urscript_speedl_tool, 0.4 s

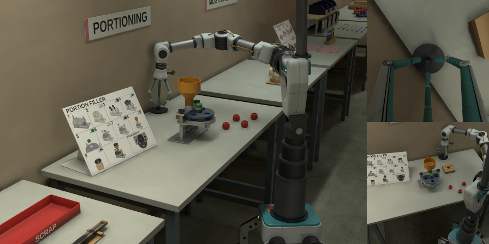R -137 849 2682, -7 100 4, 4 5 -100, 44, tips 0 -28 200, 25 14 199, -25 15 199. Base. Camera 900, 0 34 94, 100 0 0

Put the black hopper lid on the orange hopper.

speedl(in_tool([-0.003, 0.003, 0.047, 0.00, 0.00, 0.00]), a=5)
rq_move(209)
set_thumb([0.000, 0.018, 0.000])
set_index([-0.010, -0.007, 0.000])
set_middle([0.013, -0.007, 0.000])
set_base([0.000, 0.000, 0.000])
